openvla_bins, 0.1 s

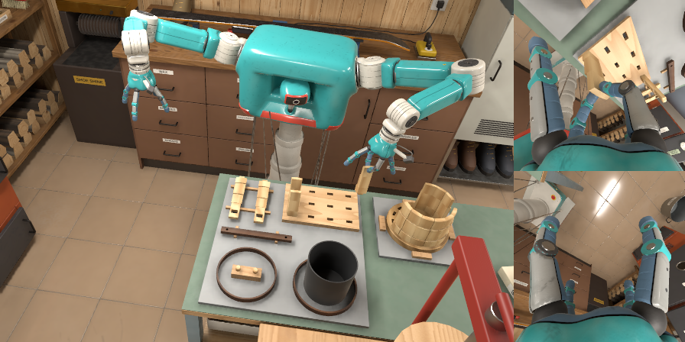R -357 -213 1320, -6 72 69, -96 -22 15, 126, tips 0 -73 123, 72 0 123, 0 72 123, -72 0 123. L 357 -10 1311, -28 71 65, 3 68 -73, 5, tips 0 9 121, 84 0 118, 0 -10 122, -77 0 121. Base. Camera 1060, 5 -73 -69

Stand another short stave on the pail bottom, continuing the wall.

128 128 128 128 128 128 255 128 128 128 128 128 128 128 128 128 128 128 128 150 131 125 129 125 127 0 128 128 128 128 128 128 128 128 128 128 128 128 128 128 128
